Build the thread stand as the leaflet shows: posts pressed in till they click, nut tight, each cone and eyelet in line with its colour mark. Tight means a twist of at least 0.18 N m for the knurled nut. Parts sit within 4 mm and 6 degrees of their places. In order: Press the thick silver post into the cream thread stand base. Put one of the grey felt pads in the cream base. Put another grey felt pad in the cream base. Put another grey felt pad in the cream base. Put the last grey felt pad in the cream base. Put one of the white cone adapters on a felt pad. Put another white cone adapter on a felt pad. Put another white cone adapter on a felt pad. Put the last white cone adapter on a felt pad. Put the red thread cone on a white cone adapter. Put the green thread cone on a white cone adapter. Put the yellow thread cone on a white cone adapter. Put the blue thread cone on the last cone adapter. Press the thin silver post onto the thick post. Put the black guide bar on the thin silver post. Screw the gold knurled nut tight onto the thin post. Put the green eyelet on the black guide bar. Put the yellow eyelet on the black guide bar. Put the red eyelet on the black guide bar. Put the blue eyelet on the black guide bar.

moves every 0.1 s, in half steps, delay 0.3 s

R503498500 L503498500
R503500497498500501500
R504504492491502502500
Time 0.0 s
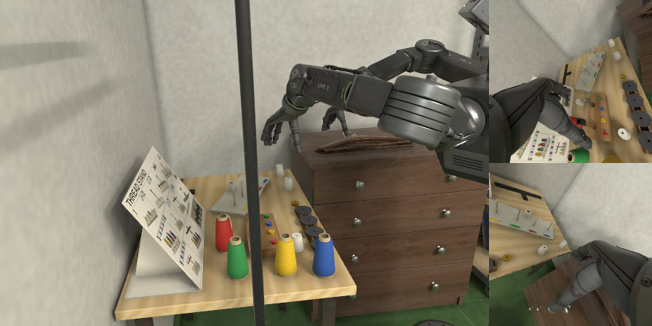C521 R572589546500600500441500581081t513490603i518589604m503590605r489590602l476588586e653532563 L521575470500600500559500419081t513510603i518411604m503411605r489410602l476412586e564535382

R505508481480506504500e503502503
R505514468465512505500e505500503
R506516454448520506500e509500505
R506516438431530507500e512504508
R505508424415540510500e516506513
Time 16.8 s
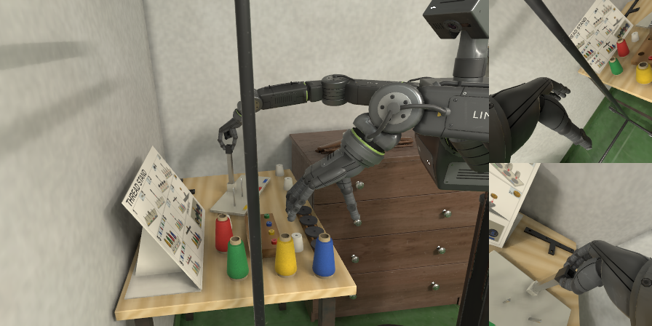C521 R477605566499600503405498531017t513524604i520554605m506553605r491534548l482534544e576556560 L528575378501600500597500476081t513510603i518411604m503410605r489410602l476412586e617535339

hold
R503512500
R503526500
R503536500e498516494
R503538500e498514494
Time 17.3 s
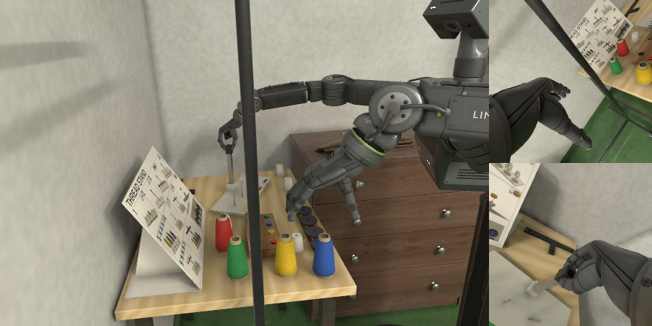C521 R477605566499600503405498531016t513524604i520553605m505553605r492535547l482535543e576556560 L528575378501600500597500476081t513510603i518411604m503410605r489410602l476412586e617535339

R503532500
R504526502
hold
hold
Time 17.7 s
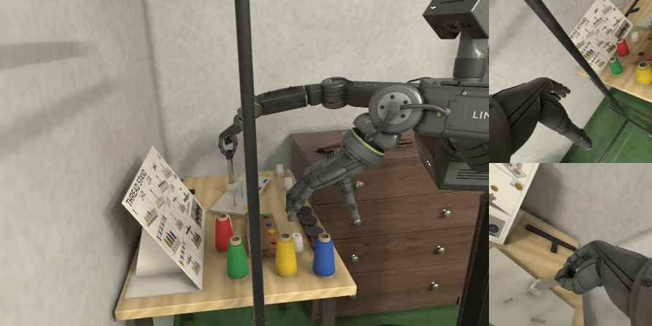C521 R477612566499600503405498531016t513524604i520553605m505553605r492535547l482535543e575558559 L528575378501600500597500476081t513510603i518411604m503410605r489410602l476412586e617535339

R503506500
hold
hold
R504502502
R504498502
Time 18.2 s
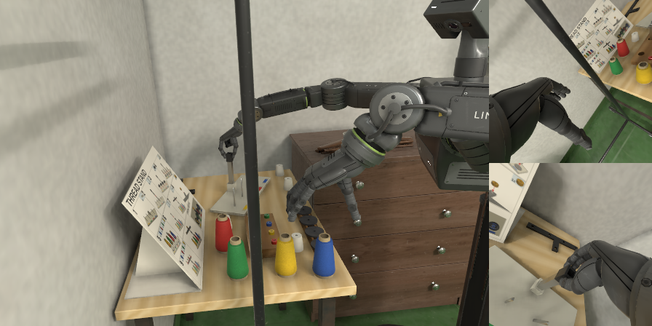C521 R477613566499600503405498531016t513524604i520553605m505553605r492535547l482535543e575559559 L528575378500600500597500477081t513510603i518411604m503410605r489410602l476412586e617535339

R504494502
R504492502
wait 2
Rt500514496i499494498m499492496r500501500
Rt500505499i500498500m500497499
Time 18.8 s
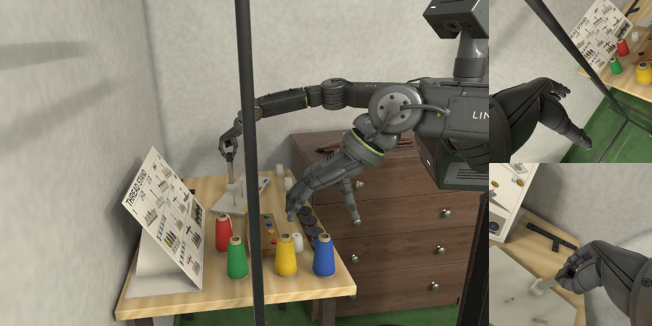C521 R477613566499600503405498531017t513524604i520553605m505553605r492535547l482535543e575559560 L527575378501600500597499476081t513510603i518411604m503410605r489410602l476412586e617535339

Rt500499500i500501500m500501500r500499500
Rt500499500i500501500r500499500
R503496500t500498500i500502500m500502500
R503498500t500498500i500502500m500502500
R503494500t500495500i500505500m500506500r500500501l500500501
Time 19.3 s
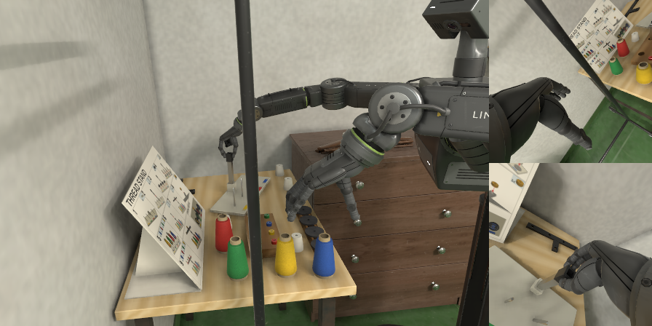C521 R478612566499600503405498531020t513522605i520555605m505555606r492535547l482535543e575558560 L528575378500600500597500476081t513510603i518411604m503410605r489410602l476412586e617535339

R504484499t500490500i500510500m500511500l501498502
R508470494t500486500i500515500m500515500r500499505l500499504
R515458487t499483500i500518500m500517500r500499504l500499503
R527456473t499487500m500513500
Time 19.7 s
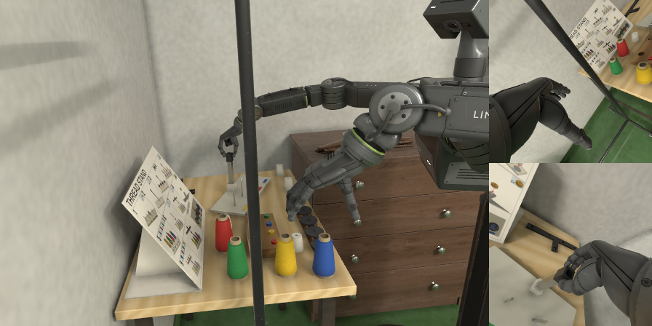C521 R478611566499600503405498531027t513519605i520559606m505559606r492535548l482535543e575558560 L528575378501600500597500476081t513510603i518411604m503411605r489410602l476412586e617535339

R541460459r500500502l500500503
R555480444e536470538
R569504433499498498500r500500502e539474538
R580530424r500500502
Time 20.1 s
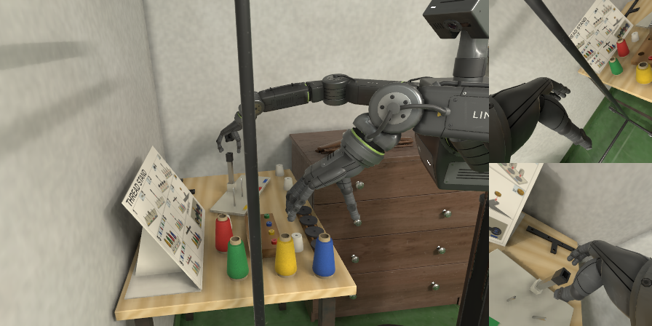C521 R480605563499600503405498531063t512502605i520577606m505577606r492534552l482533547e579553564 L528575378501600500597499476081t513510603i518411604m503411605r489410602l476412586e617535339

R586548422496498498500l501500501
R590560421496498498500r500500502
R593564424r500500501
R594566426e522520521
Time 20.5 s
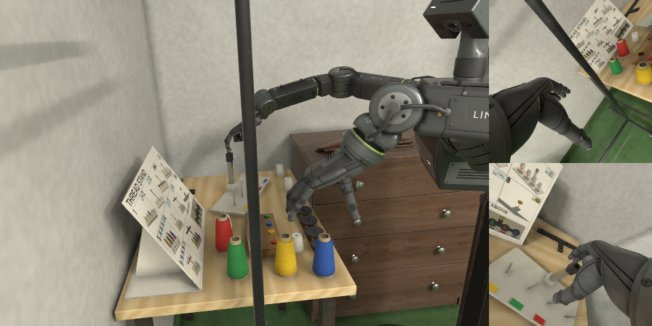C521 R491606552499600503405498530066t512500605i520578606m505579606r492534554l482533549e585550570 L528575378501600500597500476081t513510603i518411604m503410605r489410602l476412586e617535339

R595566430499498498500e518518516
R598566433e512524511
R599568435497498497500e513530513
R602568438e509534511
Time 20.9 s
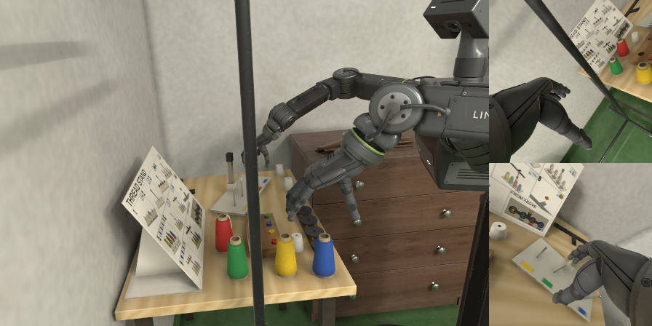C521 R507617539498600502405498530066t512500605i520578606m505579606r492534555l482533550e590553574 L528575378501600500597499476081t513510603i518411604m503411605r489410602l476412586e617535339

R601568441496498498500e507538505
R595566446e503542500
R587564452499498498500e499542498 Le497500500
R571558463499498498500e497536497
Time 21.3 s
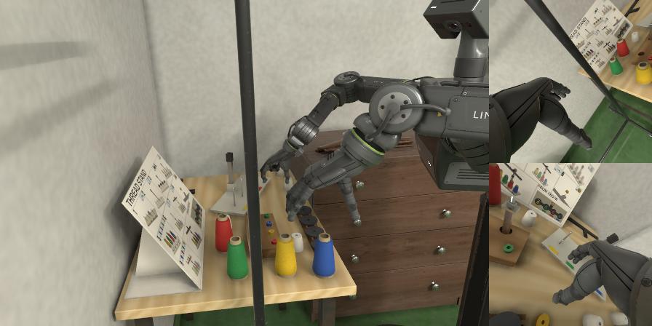C521 R525630527499600501404499529066t512500605i520578606m505579606r492534555l482533550e592559576 L528575378501600500597499476081t513510603i518411604m503410605r489410602l476412586e617535339

R555548473
R536534484
R524524491
hold
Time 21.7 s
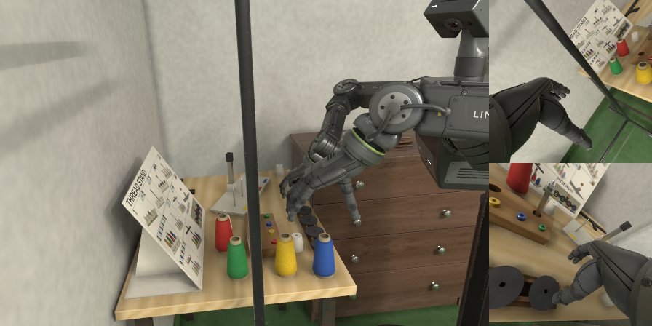C521 R538640519499600500404499528066t512500605i520578606m505579606r492534555l482533550e591566576 L528575378501600500597499477081t513510603i518411604m503410605r489410602l476412586e617535339

hold
hold
hold
hold
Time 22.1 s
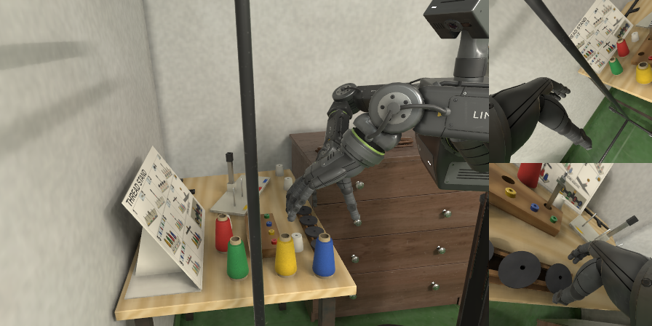C521 R541643518500600500404500528066t512500605i520578606m505579606r492534555l482533550e591568575 L528575378501600500597500476081t513510603i518411604m503410605r489410602l476412586e617535339

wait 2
R500512500
R500522500
R500530500
R500528500
R502520499
hold
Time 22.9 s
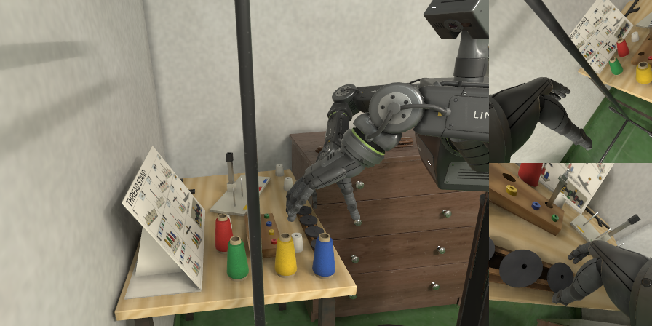C521 R540645518500600500404500528066t512500605i520578606m505579606r492534555l482533550e591570575 L528575378500600500597500477081t513510603i518411604m503410605r489410602l476412586e617535339

hold
hold
hold
Rt500504500i500496500m500495500
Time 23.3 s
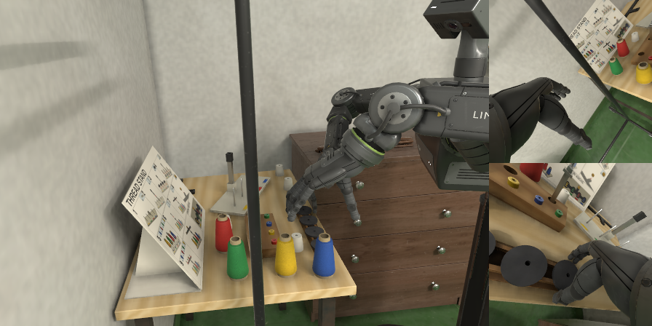C521 R540649518500600500404500528066t512500605i520578606m505579606r492534555l482533550e590572574 L528575378501600500597500476081t513510603i518411604m503410605r489410602l476412586e617535339

hold
Ri500496500
Rt500504500i500496500m500495500
Rt500504500i500496500m500495500
Ri500496500m500495500
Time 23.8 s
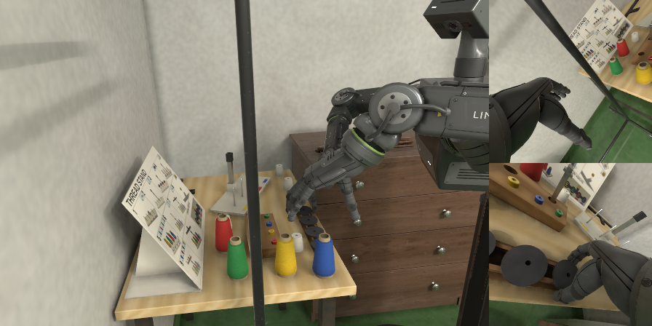C521 R540649518500600500404500528058t512504605i520574606m505574606r492534555l482533550e590572574 L528575378501600500597500477081t513510603i518411604m503410605r489410602l476412586e617535339

Rt500504500i500496500m500495500
Rt500499500i500496500m500500499
Ri500501500m500499500
R501498502t500505500i500499500m500497499r500500499
R501492502t501507500r500500498l500500498
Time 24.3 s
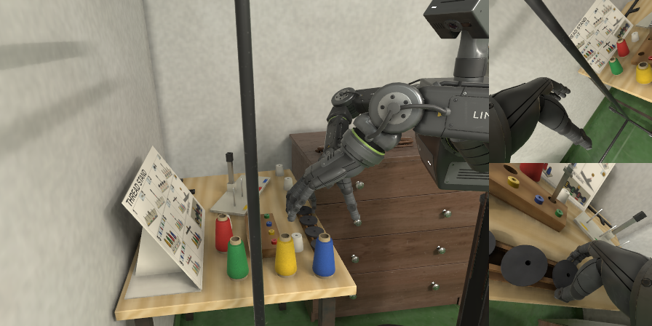C521 R540649518500600500404500528051t512506605i520570606m505569606r492534555l482533550e590572574 L528575378501600500597500476081t513510603i518411604m503410605r489410602l476412586e617535339

R501484502i500498500r500500497
R503466503i500497500m500496500l500500498
R499446506500502500500t500505500r500500498l500500498e504466507
R493426513r500500498e509450514
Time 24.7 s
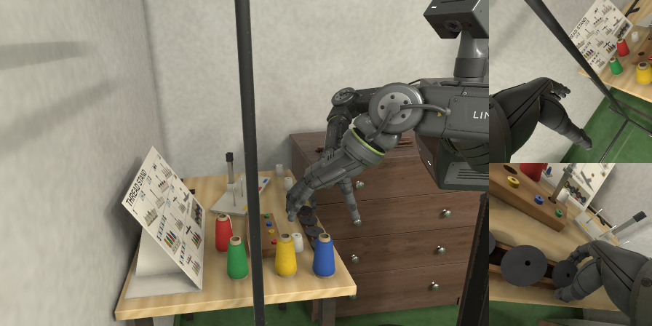C521 R540648518500600500404500528051t513506605i520570606m505569605r492534554l482533549e591571574 L528575378501600500597500476081t513510603i518411604m503411605r489410602l476412586e617535339

R485414523500504500500m500496499l500500498
R474414541500506500500
R463420559500508500500
R451438579500508500500t499506500r500501499l500501499
